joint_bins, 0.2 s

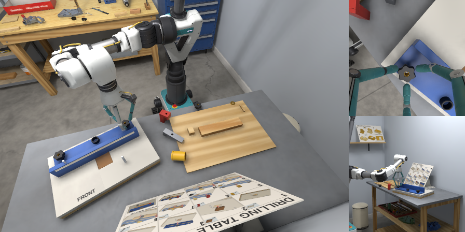R joints 106 78 -69 98 -87 112 -92, 503 -430 83, 0 0 -100, 38 -92 0, 41, tips 0 -27 199, 23 14 200, -23 13 200. Torso joints 166. Base. Camera 963 -365 654, -57 20 -79, 36 93 -2

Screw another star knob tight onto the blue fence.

123 129 132 129 127 127 52 56 128 129 128 127 127 128 130 127 128 128 128 128 128
